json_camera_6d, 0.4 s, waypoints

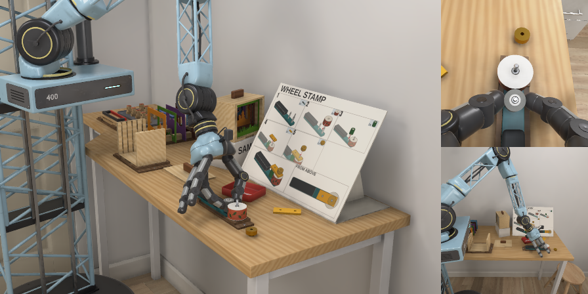R 18 130 1467, 30 91 -28, -86 12 -50, 21, tips 0 -23 175, 30 115 165, 0 21 178, -30 114 165. Base. Camera 609, 0 -95 -30
{"arm": {"position": [0.018, 0.130, 1.467], "rotation": [0.424, -0.389, -0.818, -0.856, 0.123, -0.502], "gripper": 0.021, "thumb": [0.000, -0.023, 0.175], "index": [0.030, 0.115, 0.165], "middle": [0.000, 0.021, 0.178], "ring": [-0.030, 0.114, 0.165]}, "base": [0.000, 0.000, 0.000]}

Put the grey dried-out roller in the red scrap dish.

{"arm": {"position": [0.019, 0.094, 1.459], "rotation": [0.454, -0.385, -0.804, -0.837, 0.124, -0.532], "gripper": 0.006, "thumb": [0.000, -0.017, 0.173], "index": [0.030, 0.101, 0.174], "middle": [0.000, 0.010, 0.175], "ring": [-0.030, 0.101, 0.173]}, "base": [0.000, 0.000, 0.000]}
